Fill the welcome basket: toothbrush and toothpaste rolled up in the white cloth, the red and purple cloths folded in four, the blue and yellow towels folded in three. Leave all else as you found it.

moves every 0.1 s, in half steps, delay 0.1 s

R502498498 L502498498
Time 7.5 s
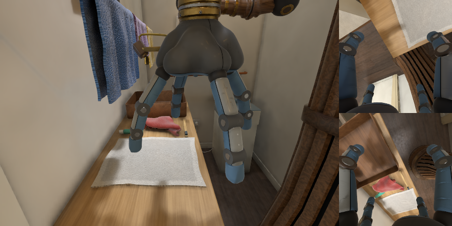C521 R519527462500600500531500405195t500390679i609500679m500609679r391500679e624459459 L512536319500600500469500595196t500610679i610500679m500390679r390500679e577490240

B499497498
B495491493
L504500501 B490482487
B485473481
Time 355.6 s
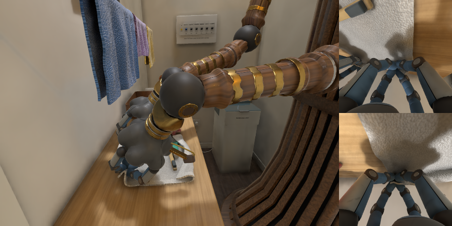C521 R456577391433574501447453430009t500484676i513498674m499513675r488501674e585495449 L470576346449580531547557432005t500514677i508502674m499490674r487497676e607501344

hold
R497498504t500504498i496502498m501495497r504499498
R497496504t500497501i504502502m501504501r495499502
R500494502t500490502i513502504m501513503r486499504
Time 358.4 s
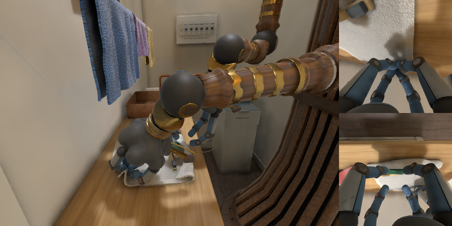C521 R514568372458591500435470430061t500460679i540500679m500540679r460500679e607500455 L470576346449580531547557432005t500514677i508502674m500490674r486497676e607501344

R516514489500500498500
R507516493
R501518496
R498522500
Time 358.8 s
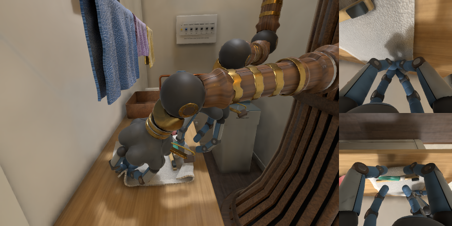C521 R515572370459591501435471430062t500459679i541500679m500541679r459500679e606500454 L470576346449580531547557432005t500514677i508502674m500490674r486497676e607501344

R498520500
R498518500
R498512500
R500506502
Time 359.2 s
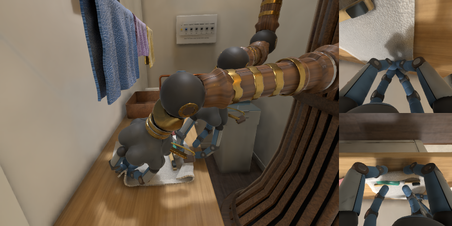C521 R514576370459591501435471430062t500459679i541500679m500541679r459500679e605500453 L470576346449580531547557432005t500514677i508502674m500490674r486497676e607501344

hold
hold
hold
R496498499500496500500
R490496498500492500500
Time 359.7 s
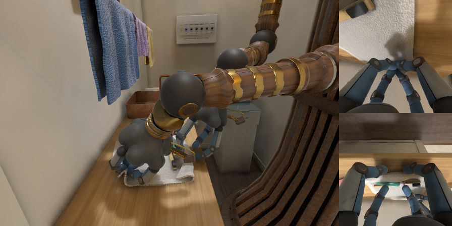C521 R514576370459591500435471429062t500459679i541500679m500541679r459500679e604500453 L470576346449580531547557432005t500514677i508502674m500490674r486497676e607501344

R488494500500492500500
R487494502498492500500
R487494502498494500500
R487492502500496498500
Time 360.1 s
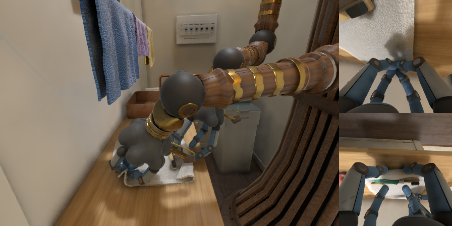C521 R511575369459591497440471426062t500459679i541500679m500541679r459500679e604500453 L470576346449580531547557432005t500514677i508502674m500490674r486497676e607501344

R488490500
R490490500500498498500
R489492502
R487490504498500498500
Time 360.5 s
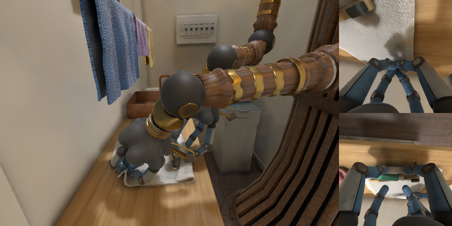C521 R508574369461592497441472424062t500459679i541500679m500541679r459500679e601499452 L470576346449580531547557432005t500514677i508502674m500490674r486497676e607501344

R485490503
R485490501500500498500
R487494502
R489496502
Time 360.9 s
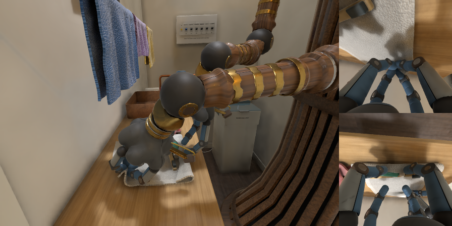C521 R505572369462593497440473425062t500459679i541500679m500541679r459500679e598498450 L470576346449580531547557432005t500514677i508502674m500490674r486497676e607501344

R495496503
hold
hold
hold
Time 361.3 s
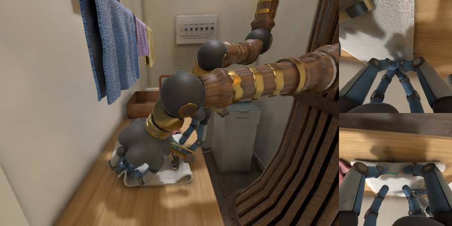C521 R504572369462593497440473425062t500459679i541500679m500541679r459500679e598498450 L470576346449580531547557432005t500514677i508502674m500490674r486497676e607501344

R508500502
R516504501
R522506500
R526504501500500498500
